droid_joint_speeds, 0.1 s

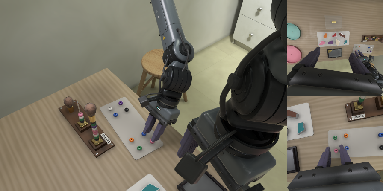R joints -8 28 -55 84 25 -49 -121, 298 -209 56, 40 -15 -91, -35 -94 1, 30. L joints 82 13 -99 75 -68 -2 -60, 536 14 375, 4 -17 -98, -53 -84 12, 94. Torso joints 728. Base. Camera 753 34 759, -60 -36 -71, -52 86 0

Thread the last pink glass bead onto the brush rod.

[0.03, -0.08, -0.02, -0.18, -0.01, 0.10, 0.03, 0.68, 0.00, 0.00, 0.00, 0.00, 0.00, 0.00, 0.00, 0.00, 0.000, 0.000, 0.000, 0.00]
